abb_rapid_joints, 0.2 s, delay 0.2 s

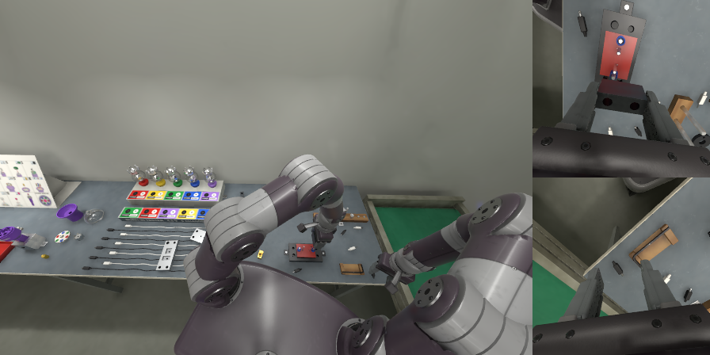R joints 23 27 30 117 3 7 -16, 326 -301 130, 0 1 -100, 18 98 1, 50. L joints -39 29 33 92 -1 27 -27, 361 -48 148, 0 2 -100, 92 39 0, 58. Torso joints 797. Base. Camera 14 28 869, 60 26 -76, 39 -92 0
T_ROB_R: MoveAbsJ [23.1,26.7,30.2,116.7,3.5,6.6,-16.4], vmax, fine, tool0;
T_ROB_R: g_MoveTo 50.4;
T_ROB_L: MoveAbsJ [-38.6,29.4,33.1,91.5,-1.5,26.6,-27.0], vmax, fine, tool0;
T_ROB_L: g_MoveTo 57.8;
Set_torso [796.7];
Set_base [0.0,0.0,0.0];

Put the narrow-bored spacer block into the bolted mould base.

T_ROB_R: MoveAbsJ [23.0,26.6,30.2,116.7,3.7,6.7,-16.5], vmax, fine, tool0;
T_ROB_L: MoveAbsJ [-41.8,39.4,33.6,84.0,1.0,23.2,-27.6], vmax, fine, tool0;
T_ROB_L: g_MoveTo 47.5;
Set_base [0.0,-0.1,0.0];
